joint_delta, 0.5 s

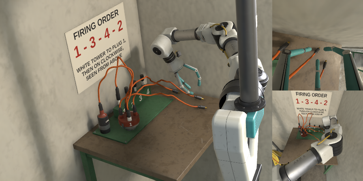R joints 107 67 -126 54 -94 95 13, 424 -695 72, -41 -26 -88, -83 50 24, 52, tips 0 -33 199, 28 16 199, -28 16 200. Torso joints 356. Base. Camera -255 1058 1125, 44 -76 -48, -89 -43 -13

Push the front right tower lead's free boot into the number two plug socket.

R453505502506511457516484t500509500i493495501m507496500 B500500500
